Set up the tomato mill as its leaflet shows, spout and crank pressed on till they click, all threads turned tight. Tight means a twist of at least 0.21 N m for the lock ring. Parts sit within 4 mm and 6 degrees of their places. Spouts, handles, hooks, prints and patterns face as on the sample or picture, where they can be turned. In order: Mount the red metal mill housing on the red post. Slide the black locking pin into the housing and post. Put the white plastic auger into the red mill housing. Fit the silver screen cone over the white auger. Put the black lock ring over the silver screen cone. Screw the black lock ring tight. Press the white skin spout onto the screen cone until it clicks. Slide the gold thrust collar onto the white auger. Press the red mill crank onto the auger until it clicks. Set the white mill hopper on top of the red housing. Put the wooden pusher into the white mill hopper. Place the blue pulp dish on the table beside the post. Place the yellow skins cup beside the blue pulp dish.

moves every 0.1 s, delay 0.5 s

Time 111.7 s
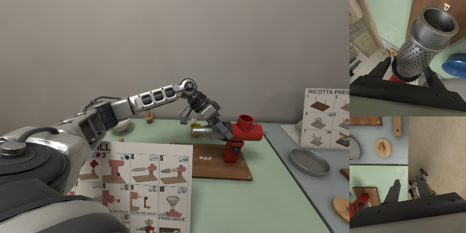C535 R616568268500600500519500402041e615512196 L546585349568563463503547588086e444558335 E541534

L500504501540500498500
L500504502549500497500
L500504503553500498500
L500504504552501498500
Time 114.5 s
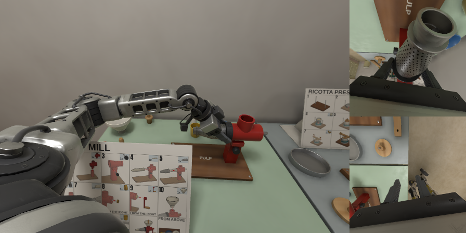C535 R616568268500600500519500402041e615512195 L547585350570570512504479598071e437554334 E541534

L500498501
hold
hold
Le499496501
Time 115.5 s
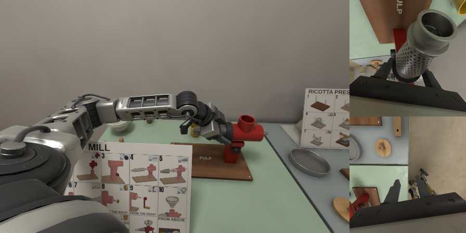C535 R616568268500600500519500402041e615512195 L547585350571567523504464593071e436554334 E541534

Le501485502
Le501486502
hold
hold
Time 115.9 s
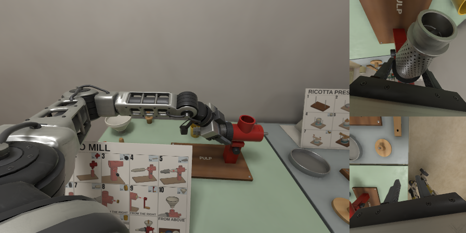C535 R616568268500600500519500402041e615512195 L547586350571566523504464593071e435547335 E541534

hold
L500498501505501500517
hold
hold
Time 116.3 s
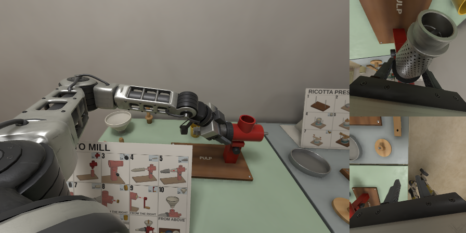C535 R616568268500600500519500402041e615512195 L547585350571566523504464593071e436540336 E541534

hold
L497500500
L491494497
L486487495
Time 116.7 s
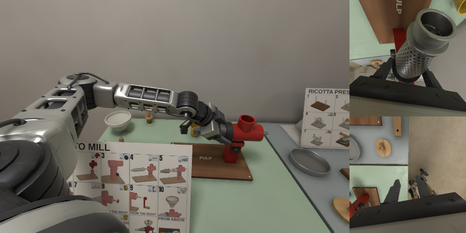C535 R616567268500600500519500402041e615512195 L547585350571566524504462592087e436540336 E541534

L484485494
L485485496498498500500
L488488499492494502500
L492488504487490504500
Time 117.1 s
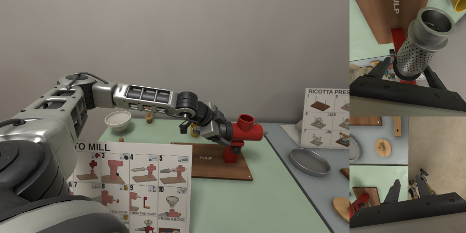C535 R616568268500600500519500402041e615512195 L546584350571565525504460591088e435540336 E541534

L497484512484486505500
L501482520482483506467
L503482530483479507500
L503486537485477507500e526486508
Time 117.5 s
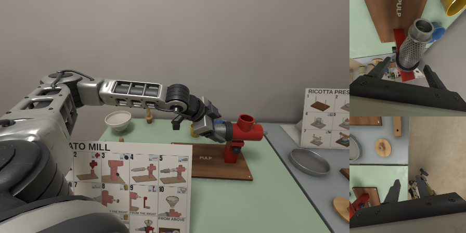C535 R616567268500600500519500402041e615512196 L539578348570566526502462593088e429538334 E541534

L501494544487476506500
L498503548490475505500
L493515547493476504500
L489524545496478503500
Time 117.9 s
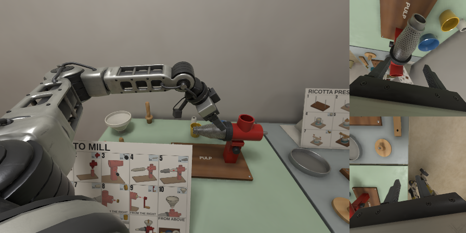C535 R616567268500600500519500402041e615512196 L538571355559577522482486597070e432534335 E541534

L485531541498480502500
L484534536500482501500
L482538533501484501500
L482539530502486500500
